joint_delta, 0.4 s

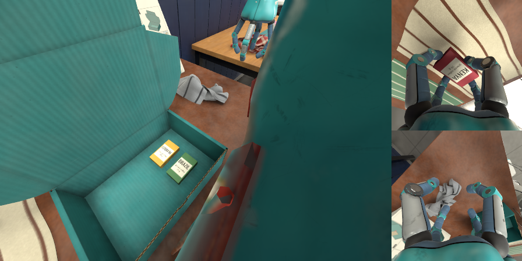R joints 8 121 -52 129 92 -38 -68, 212 -516 184, 1 0 -100, -2 100 0, 78, tips 0 -49 123, 33 0 123, 0 43 123, -30 0 123. L joints 62 50 -77 97 -105 76 -37, 446 229 120, -1 1 -100, -14 -99 0, 40, tips 0 27 123, 41 0 123, 0 -26 123, -42 0 123. Torso joints 562. Base. Head -58 52. Camera 116 -64 349, 33 -52 -79, -85 -53 0

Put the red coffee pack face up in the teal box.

R499504497502501505498499t500499501i500500500m500500500r500500499 L492544484610479498439485t500491497i487500498m500514495r513500498 B501500500 E501500
